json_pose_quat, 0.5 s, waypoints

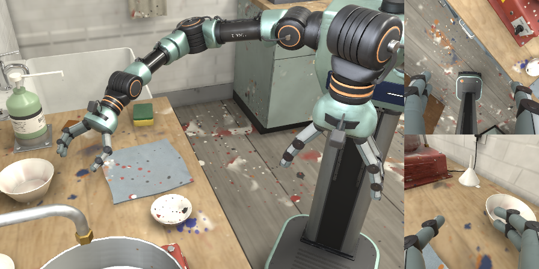R 612 -610 101, 88 -4 -47, 4 -98 17, 81, tips 0 -54 146, 12 44 145, -12 44 145. L 624 -14 294, -1 0 -100, 0 -100 0, 126, tips 0 75 145, 12 -74 147, -12 -74 147. Camera 1158 24 716, -73 -37 -57, -46 89 0
{"right": {"position": [0.612, -0.610, 0.101], "rotation": [0.062, 0.854, 0.061, 0.512], "gripper": 0.081, "thumb": [0.000, -0.054, 0.146], "index": [0.012, 0.044, 0.145], "middle": [-0.012, 0.044, 0.145]}, "left": {"position": [0.624, -0.014, 0.294], "rotation": [0.002, -1.000, 0.000, 0.003], "gripper": 0.126, "thumb": [0.000, 0.075, 0.145], "index": [0.012, -0.074, 0.147], "middle": [-0.012, -0.074, 0.147]}}

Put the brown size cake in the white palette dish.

{"right": {"position": [0.582, -0.656, 0.088], "rotation": [0.012, 0.856, 0.145, 0.496], "gripper": 0.056, "thumb": [0.000, -0.037, 0.135], "index": [0.012, 0.035, 0.135], "middle": [-0.012, 0.035, 0.135]}, "left": {"rotation": [0.001, -1.000, 0.000, 0.002]}}
